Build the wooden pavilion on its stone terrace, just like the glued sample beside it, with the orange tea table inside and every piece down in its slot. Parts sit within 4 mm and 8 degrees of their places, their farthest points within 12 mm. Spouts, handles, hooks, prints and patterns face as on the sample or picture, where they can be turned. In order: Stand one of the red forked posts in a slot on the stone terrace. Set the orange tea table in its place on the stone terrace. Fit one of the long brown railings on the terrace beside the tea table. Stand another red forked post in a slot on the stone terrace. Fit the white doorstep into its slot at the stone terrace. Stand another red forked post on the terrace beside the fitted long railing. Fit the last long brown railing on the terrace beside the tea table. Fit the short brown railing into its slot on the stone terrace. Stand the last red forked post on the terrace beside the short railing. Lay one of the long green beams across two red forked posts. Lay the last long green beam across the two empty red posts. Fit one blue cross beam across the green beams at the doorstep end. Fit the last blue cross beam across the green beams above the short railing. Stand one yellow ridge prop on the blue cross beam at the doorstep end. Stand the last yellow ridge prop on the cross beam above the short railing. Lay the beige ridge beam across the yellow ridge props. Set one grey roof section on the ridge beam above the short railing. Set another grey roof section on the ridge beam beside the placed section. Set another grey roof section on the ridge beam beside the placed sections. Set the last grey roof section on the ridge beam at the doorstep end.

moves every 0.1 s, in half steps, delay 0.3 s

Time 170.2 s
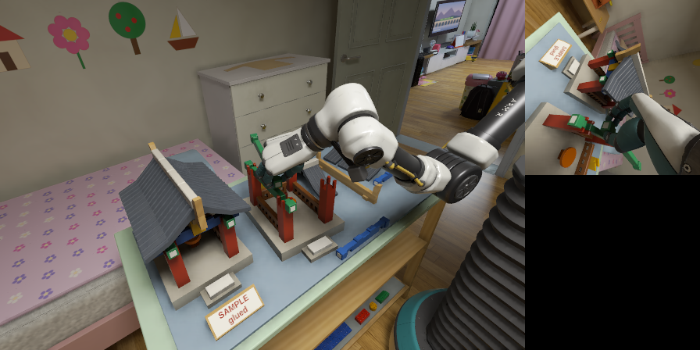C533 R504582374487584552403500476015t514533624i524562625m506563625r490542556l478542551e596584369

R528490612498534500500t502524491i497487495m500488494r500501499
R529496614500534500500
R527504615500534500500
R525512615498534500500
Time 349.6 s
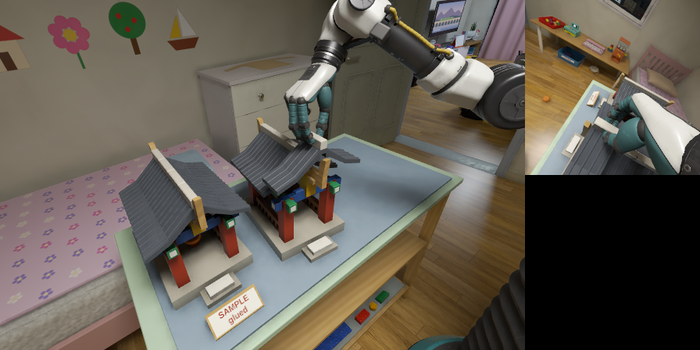C533 R522557372507599484414498449010t517532624i524558625m507557626r490543556l478542551e604539360

R501508498
R502508500
R500508500
R500508500
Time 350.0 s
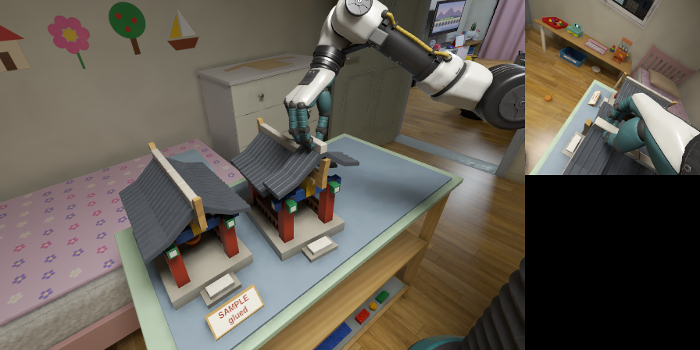C533 R522560372507598484415498448010t516532624i524558625m506557626r490543556l478542551e604539360

R500508500
R501506498
R501508498
R501508498
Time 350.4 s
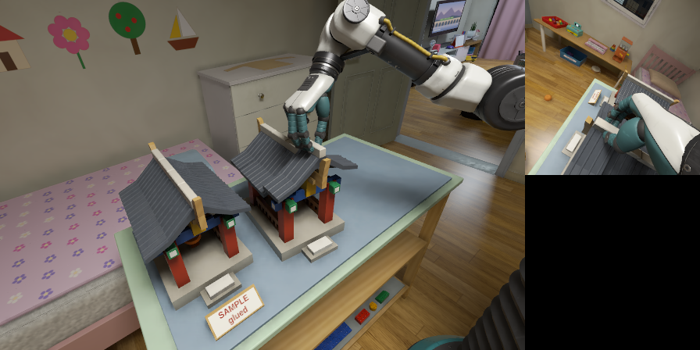C533 R522562372508598484415498448010t516532624i524558625m506557626r490543556l478542551e604539360

R501508498
R501506498
R501508498
R501508498
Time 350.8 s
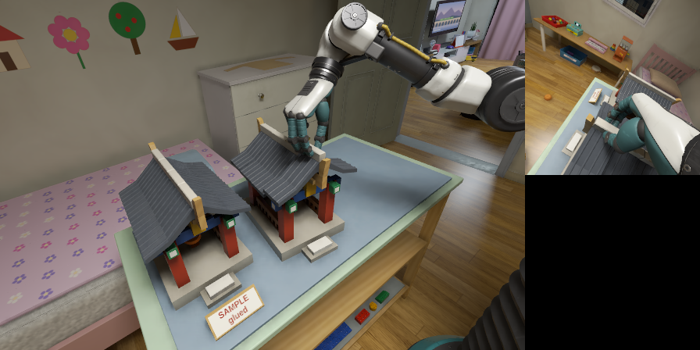C533 R522565373508598484415498448010t516532624i524558625m506557626r490543556l478542551e605540361

R501508498
R501506498
R501506498
R501506498
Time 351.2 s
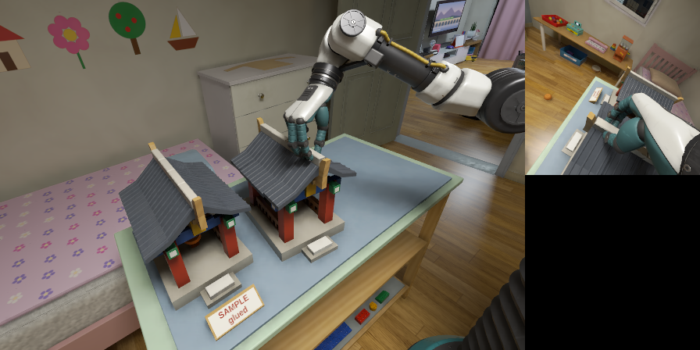C533 R522567372508598484415498448010t516532624i524558625m506557626r490543556l478542551e605541360

hold
hold
R501496498t501523491
Rt500518494i498492497m500491495
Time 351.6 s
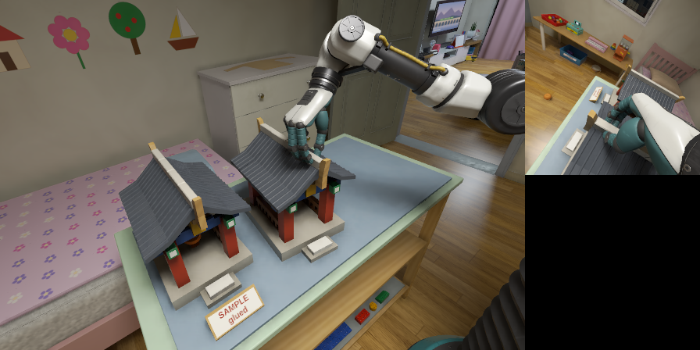C533 R522569373507598484415498448010t516532624i524558625m506557625r490543556l478542551e606541360

Rt500506498i499497499m500497498
Rt500499500i500501500m500501500
Rt500497500i500503500m499503500
Rt500495500i500505500m499505500
Rt500492500i500510500m500511500r500498503l500499502
Rt499496500i500508500m501508500r500497504l501498505
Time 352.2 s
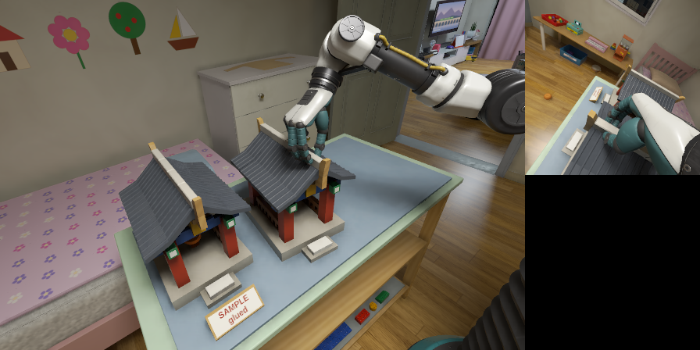C533 R522569373508598484415498448014t516530624i524559626m506558626r490543556l478542551e606541360

Rt499499500i500504500r500499504
R501492496r500499503l500499502
R501478498l500500502
R501458498t500501500r500500502
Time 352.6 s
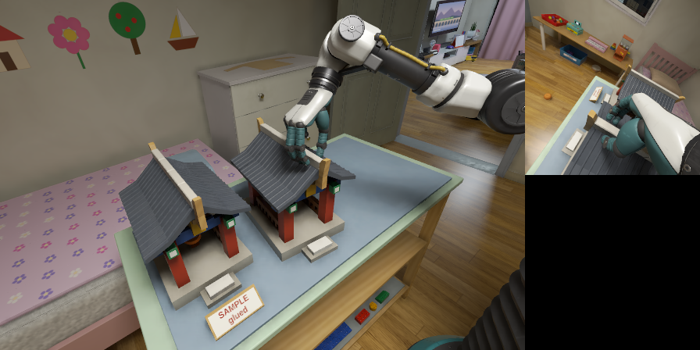C533 R522569373508598484415498448029t515524624i524568626m506568625r490541559l479540554e606541360

R501440498r500500502
R501430496t500494500i500506500m500506500r500500502l500500502
R501432496t500489500i500512500m500511500r500500502
R501440498r500500502
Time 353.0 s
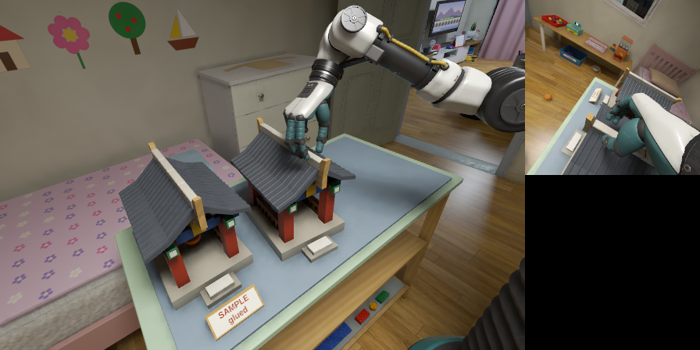C533 R522564373508598484415498448028t515525624i524568626m506568625r490541562l478540557e605540360

R501456498r500500502l501500501
R501466498r500500502
R501482498
hold
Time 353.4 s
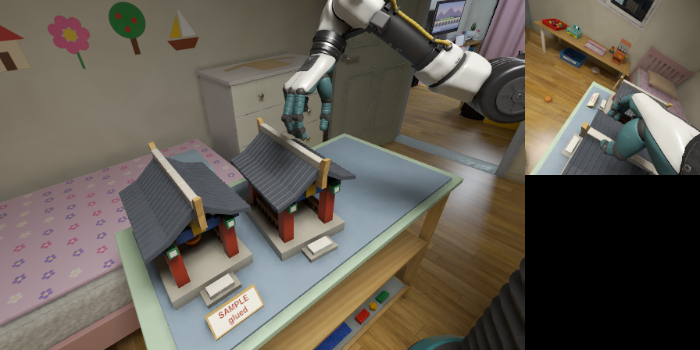C533 R522552372507599484415498448047t515516624i524579626m507578625r490541564l478539559e602536361

hold
hold
hold
hold
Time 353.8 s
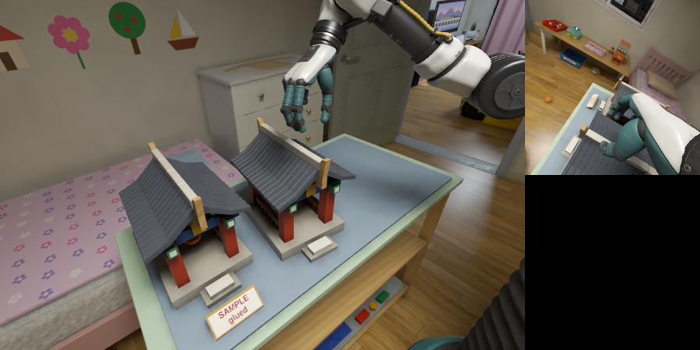C533 R522549372508598484415498448050t515515624i524580626m507579625r490541566l479539559e601535362

hold
hold
hold
hold
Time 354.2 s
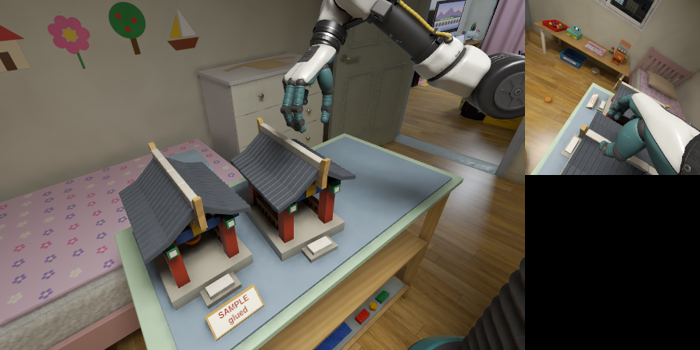C533 R522549373508598484415498448050t515515624i524580626m507579625r490541566l479539559e601535362

hold
hold
hold
hold
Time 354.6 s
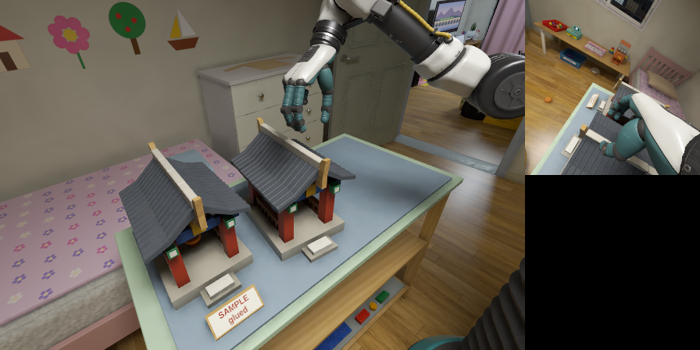C533 R522549373508598484415498448050t515515624i524580626m507579625r490541566l479539559e601535362

done
